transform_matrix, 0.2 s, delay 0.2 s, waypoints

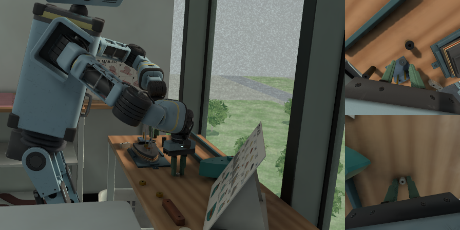R 430 -242 815, 0 0 -100, -93 -37 0, 24. L 379 177 849, 1 0 -100, -62 -79 -1, 36. Base. Camera 160 -1873 1394, 14 97 -21, 99 -13 6
right matrix: 0.374 -0.927 0.003 0.430 -0.927 -0.374 0.001 -0.242 0.000 -0.003 -1.000 0.815; gripper: 0.024
left matrix: 0.787 -0.617 0.006 0.379 -0.617 -0.787 0.002 0.177 0.003 -0.006 -1.000 0.849; gripper: 0.036
base: 0.000 0.000 0.000

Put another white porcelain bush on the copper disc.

right matrix: 0.378 -0.926 0.003 0.426 -0.926 -0.378 0.000 -0.236 0.001 -0.003 -1.000 0.856; gripper: 0.010
left matrix: 0.787 -0.617 0.006 0.379 -0.617 -0.787 0.002 0.177 0.003 -0.006 -1.000 0.848
